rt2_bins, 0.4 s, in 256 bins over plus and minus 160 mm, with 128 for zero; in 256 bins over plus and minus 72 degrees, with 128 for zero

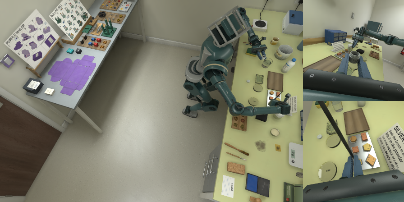R 540 -240 884, 1 71 -70, 100 0 1, 5. L 401 85 976, 43 -90 -6, -90 -43 0, 24. Base. Camera -56 -1132 2184, -22 42 -88, 94 32 -8

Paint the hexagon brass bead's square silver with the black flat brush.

0 132 128 135 128 128 128 254 128 128 128 128 128 128 255 128 128 128
